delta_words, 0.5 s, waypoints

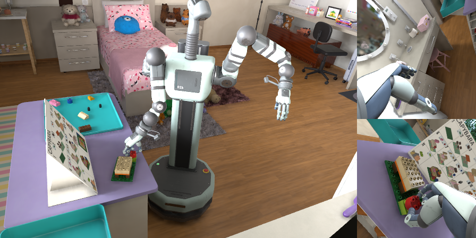R -167 871 1039, 0 100 0, -88 0 -47, 16, tips 14 19 91, 15 58 92, 5 37 53, -8 36 47. L 518 648 1132, 0 100 0, 14 0 99, 81, tips 13 10 103, 18 -89 104, 3 -90 105, -11 -90 102. Base. Camera 1688, 3 53 85, 100 -6 0

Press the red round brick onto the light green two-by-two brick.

R down 1 tipaway 0 close 15t502510496i501489495m500500500r500499501 L away 1 tipaway 0 B500499500
